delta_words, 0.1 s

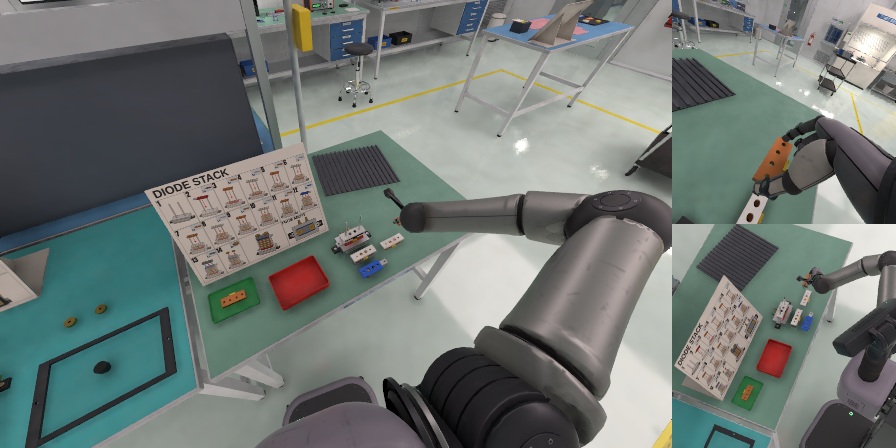R 215 566 469, -24 89 40, 87 1 50, 42, tips 13 1 105, 13 74 106, 6 37 53, -9 36 47. Base. Head -18 52. Camera 673, 0 79 61, 100 0 0

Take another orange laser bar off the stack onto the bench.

R right 48 down 33 away 20 tipaway 0 close 15t500517500i501483499m500500500r500500500 B500500500 E500499
